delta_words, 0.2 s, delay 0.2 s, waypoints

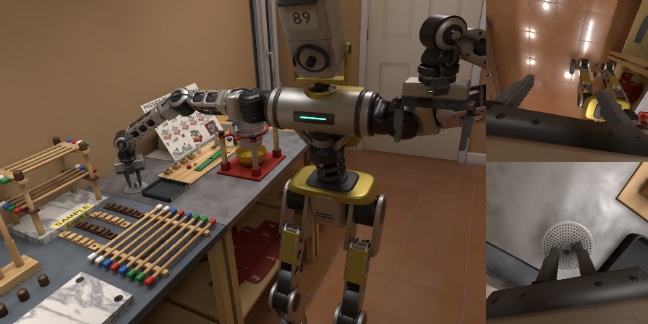R -518 685 1345, -4 99 16, 97 0 24, 30. L 351 319 705, 0 100 0, -82 0 57, 110. Base. Camera 709, -4 43 90, 100 10 0

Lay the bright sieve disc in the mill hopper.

R up 4 close 30 L right 0 B500500500
